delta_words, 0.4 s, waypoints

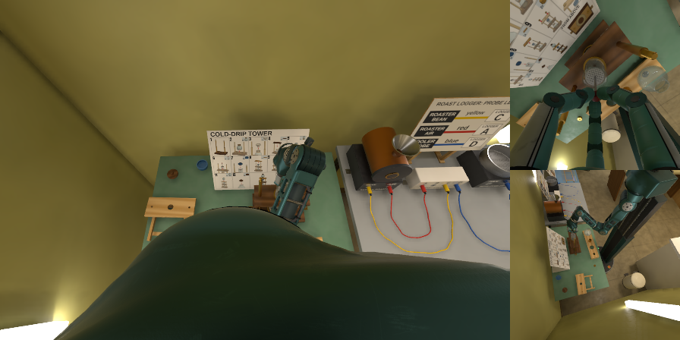R 104 676 329, 1 100 0, 29 0 -96, 7, tips 0 -10 152, 10 6 152, -12 7 152. Base. Camera 1710, 0 88 47, 100 0 0

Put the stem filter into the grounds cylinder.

R left 1 down 43 tipaway 0 close 7t500506496i491495495m508493495
